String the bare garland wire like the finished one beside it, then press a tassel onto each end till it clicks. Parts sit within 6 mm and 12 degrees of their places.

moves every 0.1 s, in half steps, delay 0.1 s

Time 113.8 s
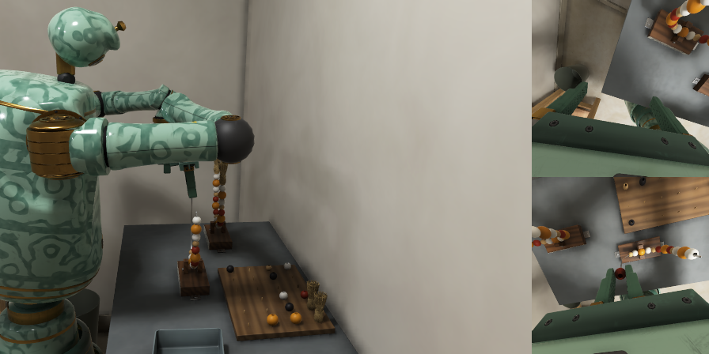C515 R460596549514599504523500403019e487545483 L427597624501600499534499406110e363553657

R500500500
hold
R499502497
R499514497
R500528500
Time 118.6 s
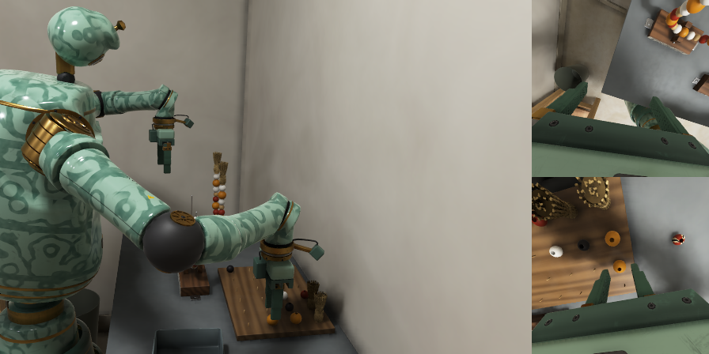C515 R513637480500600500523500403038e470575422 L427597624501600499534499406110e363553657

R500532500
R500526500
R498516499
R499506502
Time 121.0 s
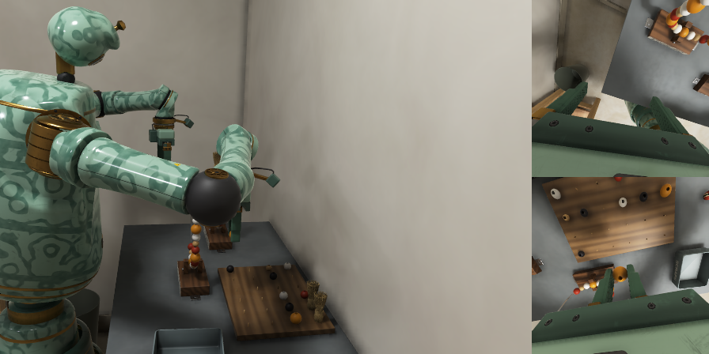C515 R486606514500600500523500403024e485559443 L427597624501600499534499406110e363553657

R439448577e525460582
R438450579e518456588
R436452578e511454590
R436456578e504454591
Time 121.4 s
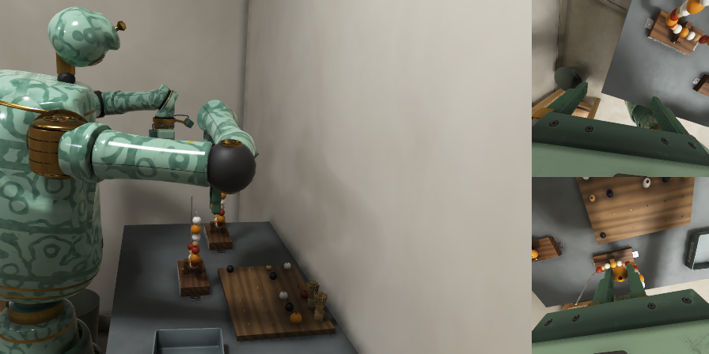C515 R473595531500600500523500403024e489549461 L427597624501600499534499406110e363553657

R436466578e498460591
R443478572e493476585
R452492559
R469510537
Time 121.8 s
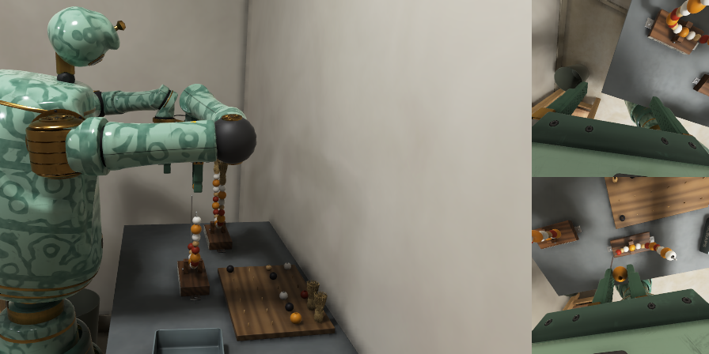C515 R461590546500600499523499403024e488543479 L427597624501600499534499406110e363553658

R485520518
R494516504
hold
hold
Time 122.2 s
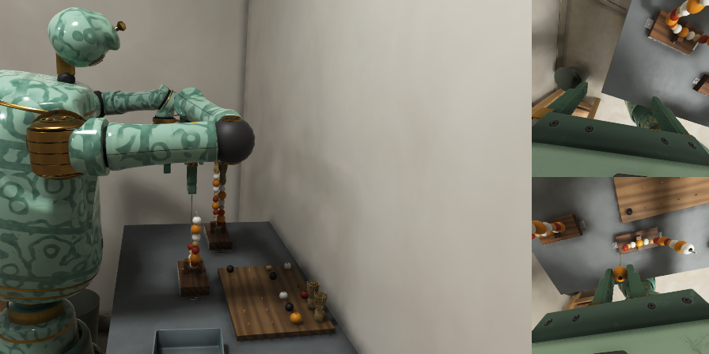C515 R459593548500600500523500403024e487545482 L427597624501600499534499406110e363553657

hold
R501502498
R501506498
R498510499
R498512499
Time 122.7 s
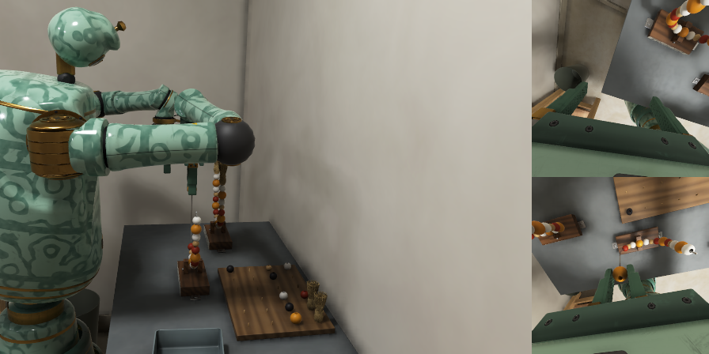C515 R459594548499600500523500403024e488546482 L427597624501600499534499406110e363553657

R498510499
R500510500
R500508500
hold
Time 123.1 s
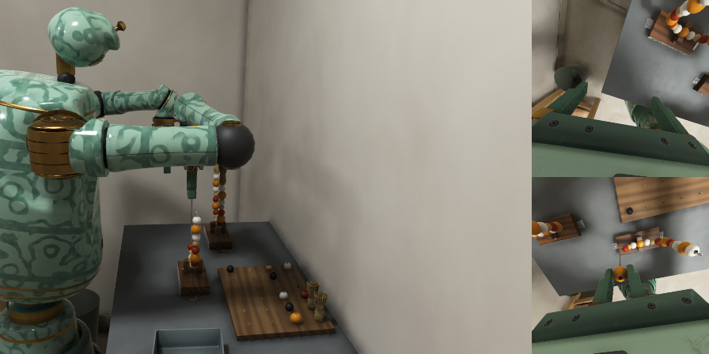C515 R459597548499600500523500403024e488548482 L427597624501600499534499406110e363553657

hold
hold
R499514497499500502500
R499530497e501532498
R500544500e498544499
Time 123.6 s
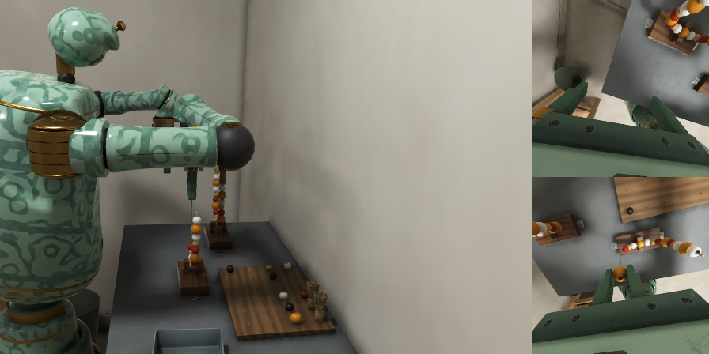C515 R459599548499600500523500403024e488551482 L427597624501600499534499406110e363553657

R500550500
R498546499
R498536499
R500522500
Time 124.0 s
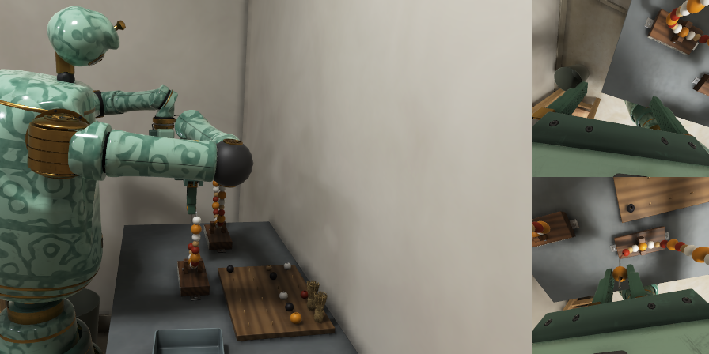C515 R459608548499600499523500403024e487558482 L427597624501600499534499406110e363553657

R500512500501500498513
hold
hold
R498500499
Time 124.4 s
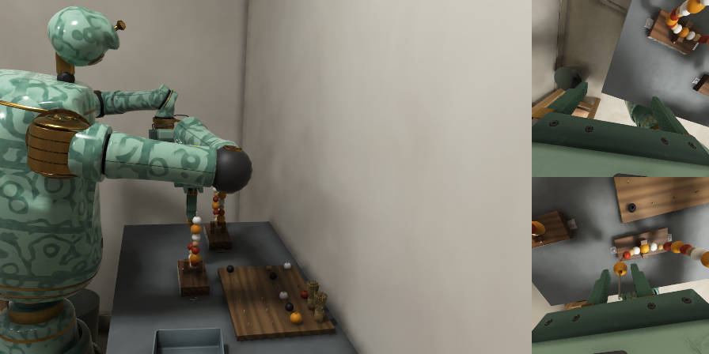C515 R459611548499600500523500403037e487559482 L427597624501600499534499406110e363553657

R498496499500500500496
R500482500
R500462500
R500438500e504456501
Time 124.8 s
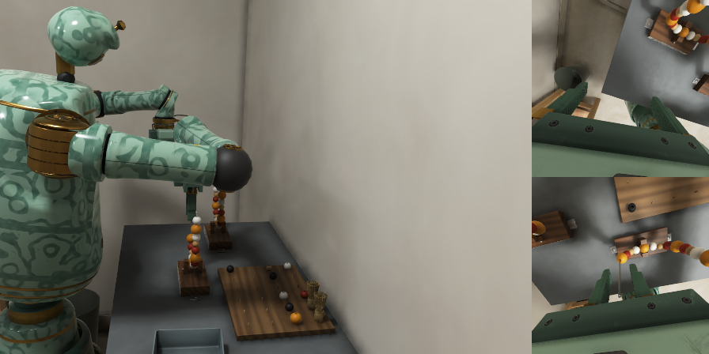C515 R459609548499600500523500403033e487556482 L427597624501600499534499406110e363553657

R501422498e502444501
R508430495501500498500e502446494
R522452487501500496500e503460482
R550480474501500496500e506490462
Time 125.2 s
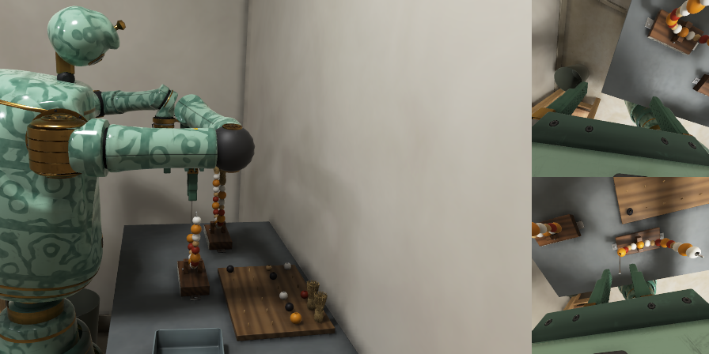C515 R460595548500600500523500403033e488546480 L427597624501600499534499406110e363553657

R576500463500500494500e509514443
R590520455500500494500e507532436
R593528452500500494500e504540433
R593534452502500494500
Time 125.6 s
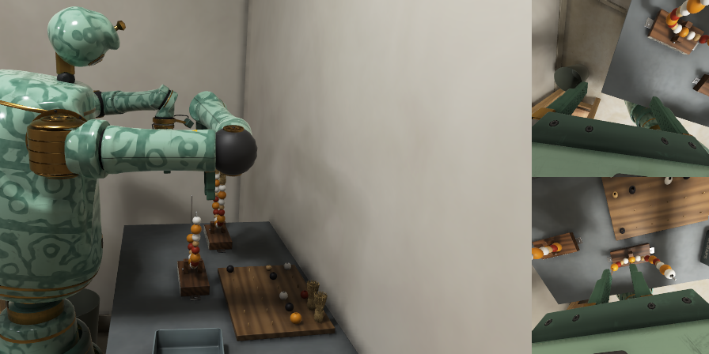C515 R476596540504600501523500403033e489551467 L427597624501600499534499406110e363553657

R595540452500500494500
R595544452500500494500
R592546454500500494500
R590548455501500492500
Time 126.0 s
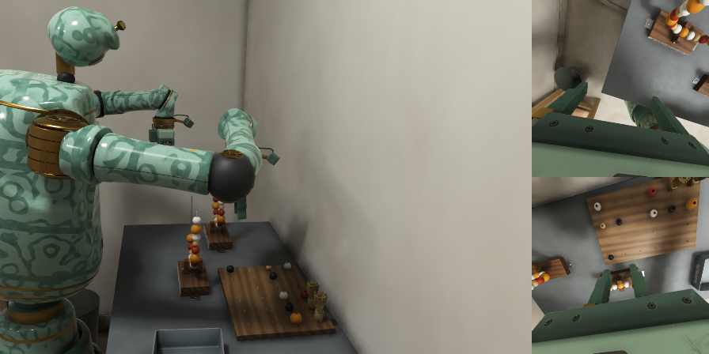C515 R497604530507600502523500403033e488561456 L427597624501600499534499406110e363553657

R588550454501500492500e484552468
R587554456502500494500
R585558457502500494500
R582564458
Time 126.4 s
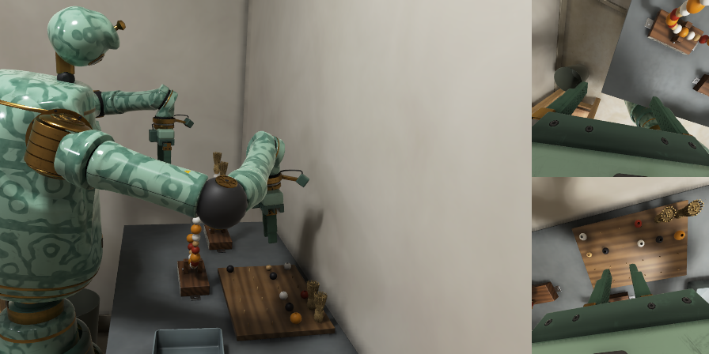C515 R515616520511599503523500403033e485571451 L427597624501600499534499406110e363553657

R578568463500500494500
R564570471
R547566477501500496500
R528552487
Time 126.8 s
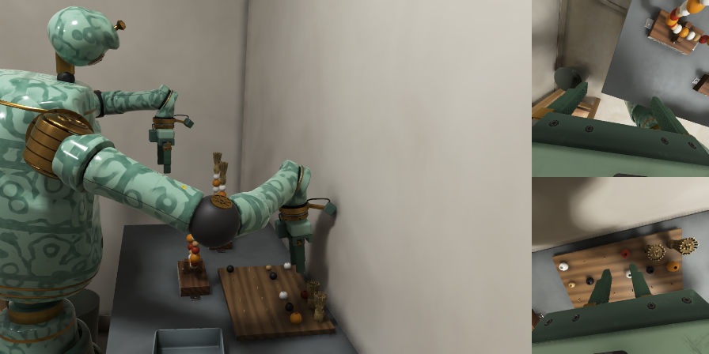C515 R530630513513599503523500403033e482578451 L427597624501600499534499406110e363553657

R512536496
R504518501
hold
R499500502
